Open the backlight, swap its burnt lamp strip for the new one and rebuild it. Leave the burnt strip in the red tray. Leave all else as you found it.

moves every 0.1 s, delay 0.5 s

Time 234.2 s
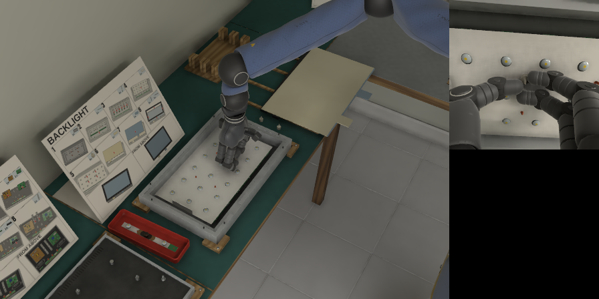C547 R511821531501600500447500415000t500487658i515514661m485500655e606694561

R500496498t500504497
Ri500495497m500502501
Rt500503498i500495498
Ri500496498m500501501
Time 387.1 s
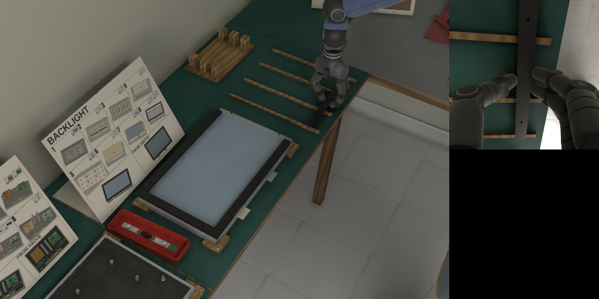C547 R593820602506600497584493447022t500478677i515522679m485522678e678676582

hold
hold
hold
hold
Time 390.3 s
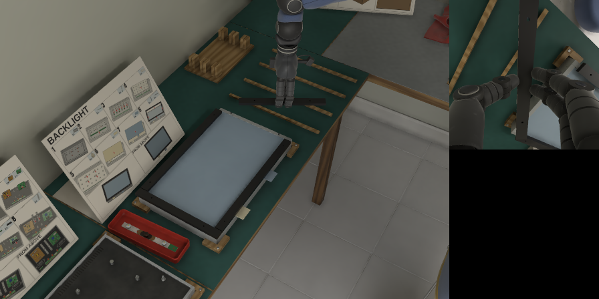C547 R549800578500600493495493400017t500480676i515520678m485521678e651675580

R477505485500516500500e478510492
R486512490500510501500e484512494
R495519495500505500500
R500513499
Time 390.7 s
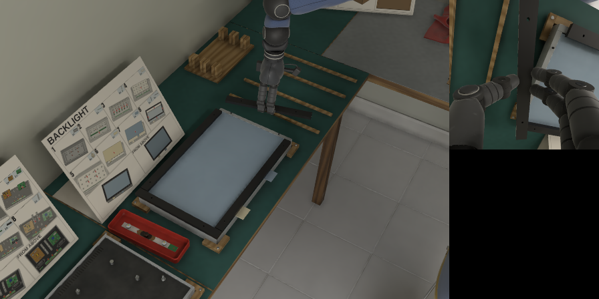C547 R538800571498600493468493406017t500480676i515520678m485521678e642678578

R501507499
R501502499
R500501498
hold
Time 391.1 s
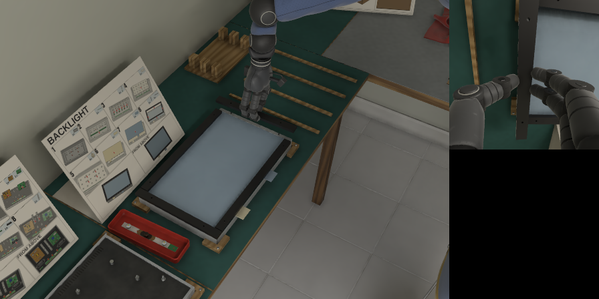C547 R529803566497600494448493415017t500480676i515520678m485521678e634681575

hold
R501498499
hold
hold
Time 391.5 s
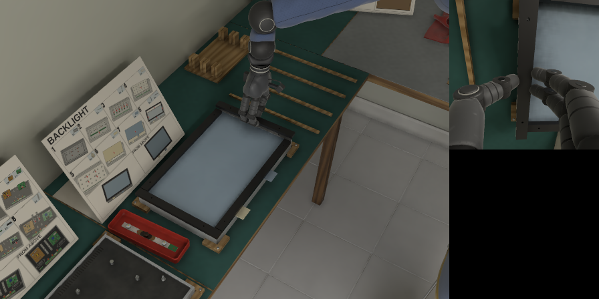C547 R528807566497600494447493416017t500480676i515520678m485521678e633684575

hold
hold
R501498499
hold
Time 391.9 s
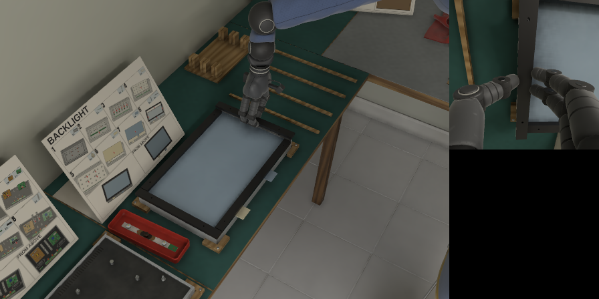C547 R528808566497600494447493415017t500480676i515520678m485521678e633684575

hold
R501498498
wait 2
R501501499499502501500
R501502499
R501502499
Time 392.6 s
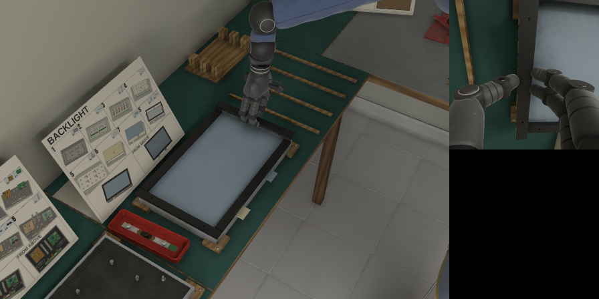C547 R528808566497600494447493415017t500480676i515520678m485521678e633684575

R499500498
Rt500524489i500478491m500479492
hold
hold
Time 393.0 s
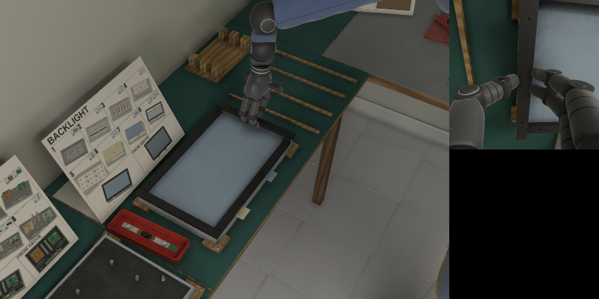C547 R529809566496600493446492416017t500480676i515520678m485521678e634684575

hold
R500499499499500501500
R500500499
R501501499
R500501499
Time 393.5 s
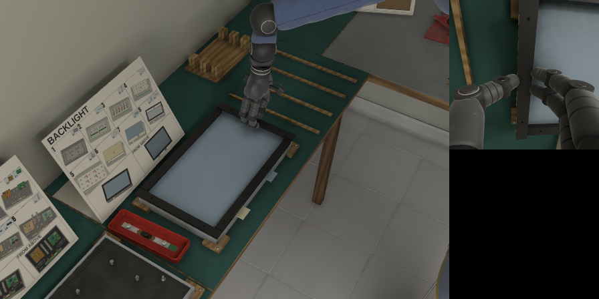C547 R529809566496600493446492417017t500480676i515520678m485521678e634685575

R500501499
R501501498
R501501498
hold
R500499499
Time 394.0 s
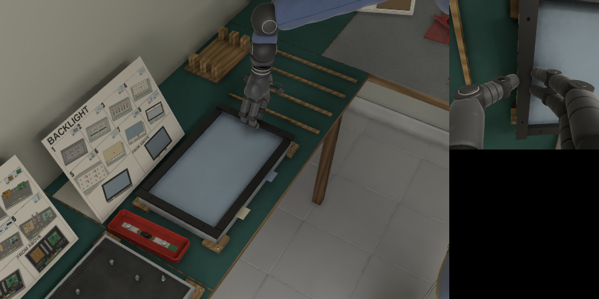C547 R528810566495600492446491417017t500480676i515520678m485521678e635686575

hold
hold
Rt500518493i500483494m500484494
Rt500506498i500494498m500494498
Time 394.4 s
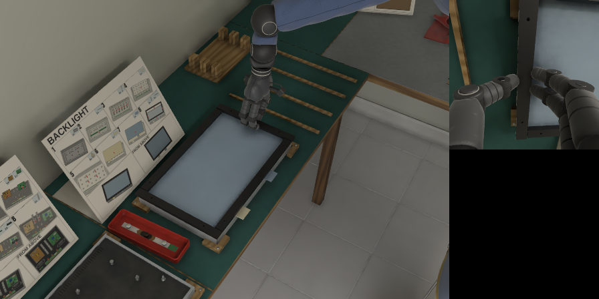C547 R529811566495600492446491417017t500480676i515520678m485521678e635686575

Rt500499500i500501500m500501500
Rt500498500i500502500m500502500
Rt500497500i500503500m500503500
Rt500497500i500504500m500504500
Rt500494500i500505500m500505500
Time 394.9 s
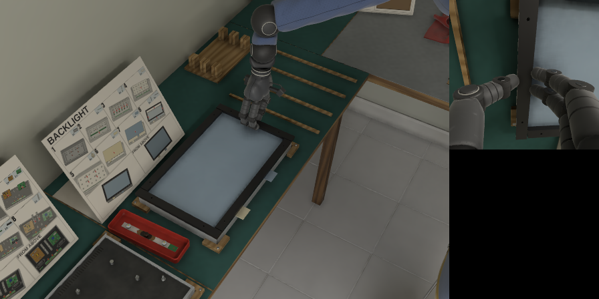C547 R528811566495600492446491417018t500480676i515520678m485521678e634686575

Rm500503500
Rt500497500i500502500
hold
hold
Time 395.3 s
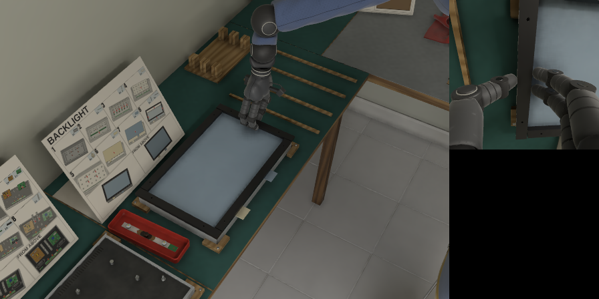C547 R528811566495600492446491417024t500477677i515523678m485523678e634686575

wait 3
R501496499
R501490498
R501485500501500499500
R504487506505499497500
R507493512508498495500
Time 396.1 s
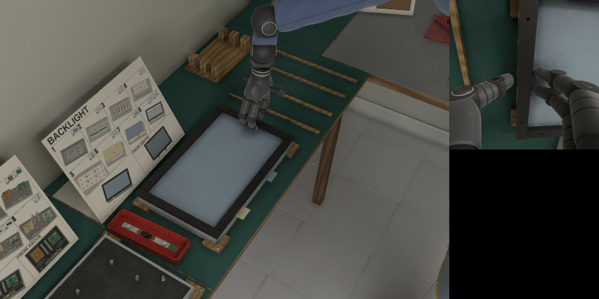C547 R528811566495600492446491417033t500472677i515527678m485527678e634686575

R508497512507499496500
R506500509
R505503504
R502504501
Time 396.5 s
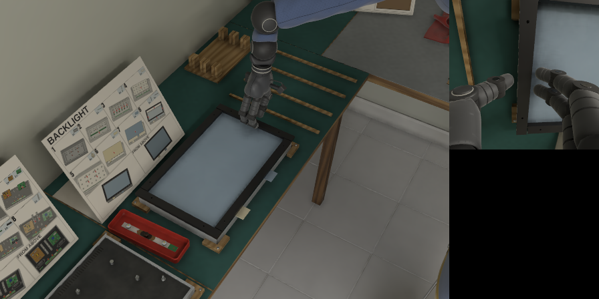C547 R529808567496600493446492416033t500472677i515527678m485527678e635685575

R501505499
R500507499
R500509499
R501509499m500501501
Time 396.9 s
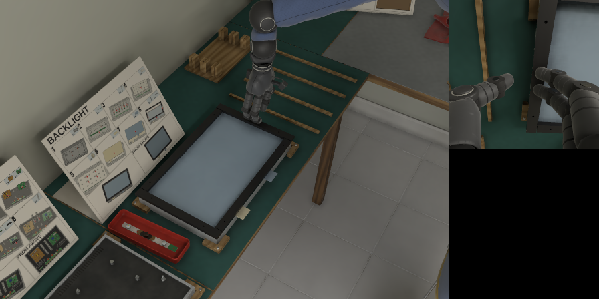C547 R532807572500600500447500416033t500472677i515527678m485527678e633683575

R501506500m500502502
R501502500m500503502
R501498500i500503502
R501494499m500503502
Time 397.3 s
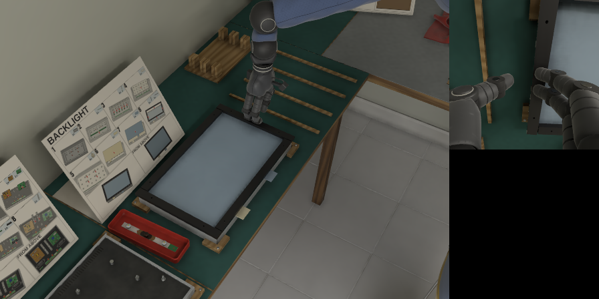C547 R532808571500600500447500415031t500472677i515526677m485526677e633684575

hold
Ri500500501m500500501
R501497498i500499500m500499499
hold
